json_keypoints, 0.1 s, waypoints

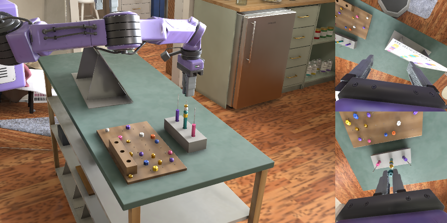R 634 -358 188, 0 0 -100, 23 97 0, 14. L 562 43 402, 0 0 -100, 0 100 0, 94. Base. Camera -214 -1242 721, 58 68 -45, 77 -64 4
{"right": {"points": [634.7, -357.8, 308.3, 630.5, -374.7, 188.3, 638.4, -341.5, 188.2]}, "left": {"points": [561.8, 42.5, 522.1, 562.4, 100.0, 402.4, 561.9, -14.0, 401.9]}, "base": [0.0, 0.0, 0.000]}

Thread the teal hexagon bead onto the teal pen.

{"right": {"points": [635.6, -356.8, 304.1, 631.1, -372.4, 184.2, 638.4, -342.4, 184.0]}, "left": {"points": [561.7, 42.6, 521.9, 562.3, 100.1, 402.1, 561.6, -13.9, 401.7]}, "base": [-0.1, 0.2, 0.000]}
